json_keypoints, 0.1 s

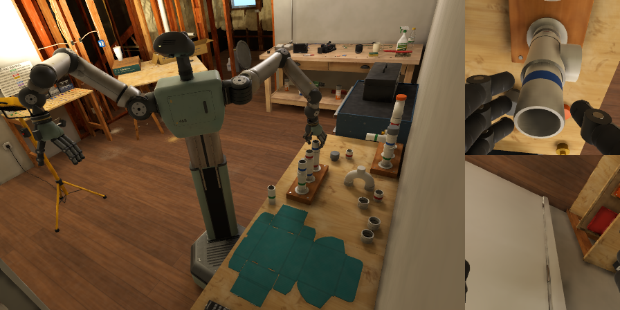R 404 -496 605, 16 -1 -99, 14 99 1, 126, tips 0 -75 145, 23 74 147, 0 74 147, -23 74 147. L 16 638 224, -16 17 -97, -62 -78 -4, 51, tips 0 34 145, 23 -33 147, 0 -35 147, -23 -33 147. Base. Camera 1319 109 1102, -83 3 -55, 12 99 -13
{"right": {"points": [384.0, -494.7, 723.3, 393.5, -568.8, 604.3, 413.7, -424.1, 605.5], "thumb": [0.0, -75.3, 145.1], "index": [23.0, 73.7, 146.7], "middle": [0.0, 73.7, 146.7], "ring": [-23.0, 73.7, 146.7]}, "left": {"points": [34.4, 616.6, 340.2, -6.7, 609.8, 222.1, 37.8, 665.4, 225.0], "thumb": [0.0, 34.2, 145.2], "index": [23.0, -32.6, 146.7], "middle": [0.0, -34.8, 147.0], "ring": [-23.0, -32.7, 146.5]}, "base": [0.0, 0.0, 0.000]}

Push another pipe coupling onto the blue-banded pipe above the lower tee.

{"right": {"points": [384.0, -494.8, 723.3, 393.5, -568.8, 604.2, 413.7, -424.1, 605.5], "middle": [0.0, 73.6, 146.8], "ring": [-23.0, 73.6, 146.8]}, "left": {"points": [43.5, 615.1, 378.5, 0.6, 609.0, 260.3, 50.4, 666.7, 263.9], "thumb": [0.0, 38.0, 145.3], "index": [23.0, -36.0, 146.7], "middle": [0.0, -37.2, 147.0], "ring": [-23.0, -36.2, 146.7]}}
